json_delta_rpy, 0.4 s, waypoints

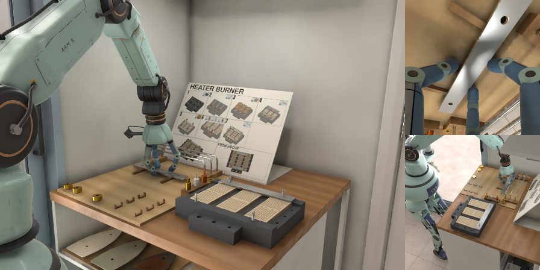R 559 196 28, 12 0 -99, 99 0 12, 47, tips 0 -31 147, 27 16 146, -27 17 146. Base. Camera -246 -577 405, 77 59 -24, 61 -79 2

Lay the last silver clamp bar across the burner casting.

{"arm": {"position": {"x": -7.1, "y": 1.2, "z": -3.3}, "rotation": {"roll": 0.0, "pitch": 6.7, "yaw": 0.5}, "thumb": {"thumb_x": 0.0, "thumb_y": -0.1, "thumb_z": 0.0}, "index": {"index_x": 0.1, "index_y": -0.6, "index_z": 0.0}, "middle": {"middle_x": -0.1, "middle_y": -0.4, "middle_z": -0.1}}, "base": {"forward": 0.1, "left": 0.0, "turn_left": 0.0}}
